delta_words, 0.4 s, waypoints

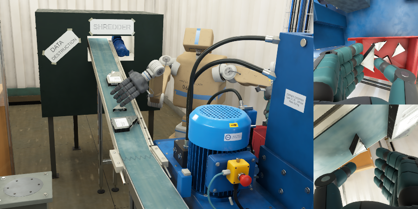R -192 531 1851, -77 62 -18, 3 -25 -97, 48, tips 0 -39 181, 43 35 184, 14 35 184, -14 35 184, -43 35 184. L 594 549 1572, -9 91 -42, -22 39 89, 26, tips 0 35 180, 43 -17 183, 14 -17 183, -14 -17 183, -43 -17 183. Camera 742, 1 29 96, 100 -3 0

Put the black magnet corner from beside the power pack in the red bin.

R left 1 up 1 tipaway 0 close 1t500500500i500500500m500500500r500500500l500500500 L right 10 down 16 away 3 tipnear 1 cw 9 tipright 6 close 15t500489498i500505498m500505498r500504499l500504499
